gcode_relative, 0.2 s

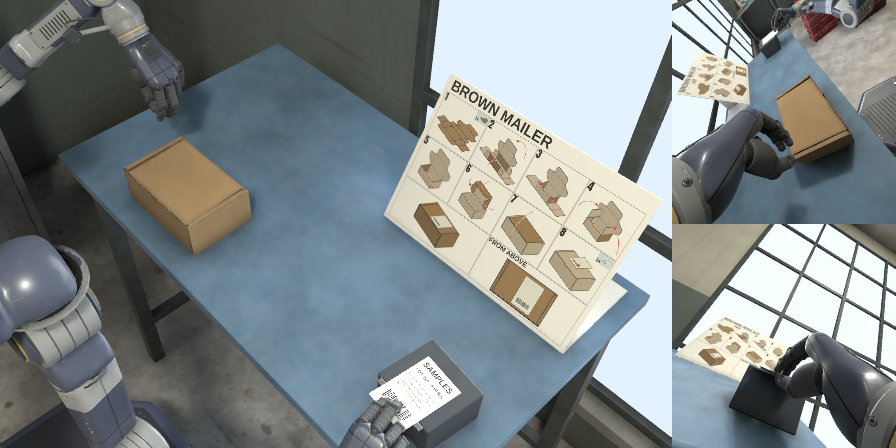R 391 -517 878, 91 21 -35, 36 -5 93, 0, tips 15 42 124, 23 53 125, 6 54 125, -10 40 59, -21 40 54. L 477 188 963, 0 3 -100, -11 99 3, 11, tips 15 -34 124, 24 -60 125, 7 -59 125, -10 -41 66, -21 -39 59. Base. Camera -9 -850 1864, 45 49 -75, 74 -67 0

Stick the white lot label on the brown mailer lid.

T1 G91 G1 X-0.2 Y0.0 Z3.0
T1 M100 (ring) 0.1 0.9 -1.7
T1 M100 (little) -0.2 1.3 -2.0
T2 G91 G1 X0.0 Y0.0 Z0.0 A0.0 B0.0 C0.0 S10.5
